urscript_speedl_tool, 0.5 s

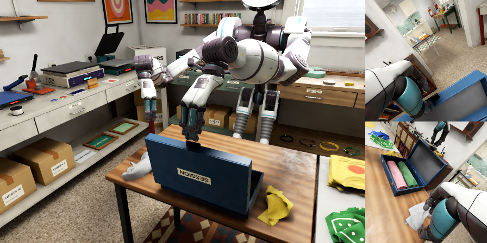R -157 460 1081, 0 100 -1, 12 -1 -99, 44, tips 21 26 153, 30 90 154, 6 90 154. L 29 338 660, -2 100 -5, 49 6 87, 27, tips 21 -34 153, 30 -82 155, 6 -82 154. Base. Camera 1456, -1 42 91, 100 2 0

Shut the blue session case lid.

speedl(in_tool([-0.003, -0.004, -0.001, 0.00, 0.00, -0.01]), a=5) # right
rq_move(161) # right
set_thumb([0.000, 0.000, 0.000]) # right
set_index([0.000, 0.000, 0.000]) # right
set_middle([0.000, 0.000, 0.000]) # right
speedl(in_tool([0.005, -0.004, 0.002, -0.02, 0.01, -0.02]), a=5) # left
rq_move(196) # left
set_thumb([0.000, 0.000, 0.000]) # left
set_index([0.000, 0.000, 0.000]) # left
set_middle([0.000, 0.000, 0.000]) # left
set_base([0.000, 0.000, 0.000])
